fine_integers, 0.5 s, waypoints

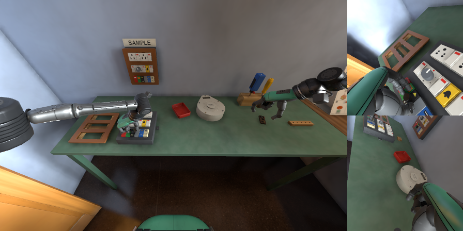R 524 -416 168, -2 -1 -100, 64 77 -3, 43, tips 15 7 119, 15 86 119, 6 44 74, -10 40 66, -22 39 59. L 507 214 71, 0 -1 -100, -18 -98 1, 23, tips 15 -28 125, 24 -66 126, 6 -65 125, -10 -40 66, -21 -39 60. Base. Head 0 38. Camera 133 0 538, 72 0 -70, 0 -100 0
52424,-41574,16792,-10551,-29387,312,4262,1537,731,11881,1474,8634,11948,595,4351,7414,-1009,4021,6585,-2153,3893,5925,50692,21400,7140,31235,-2802,37,2294,1510,-2778,12451,2406,-6598,12566,598,-6546,12544,-977,-4044,6571,-2103,-3940,5965,0,0,0,9,6615

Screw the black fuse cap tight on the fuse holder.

52433,-41570,16776,-10551,-29385,313,4228,1533,730,11877,1465,8612,11931,596,4365,7389,-1015,4018,6596,-2155,3913,5904,50691,21390,7121,31231,-2821,26,0,1514,-3142,12371,2412,-5513,12577,597,-5744,12565,-983,-4064,6573,-2143,-3960,5951,11,7,2,2,6608
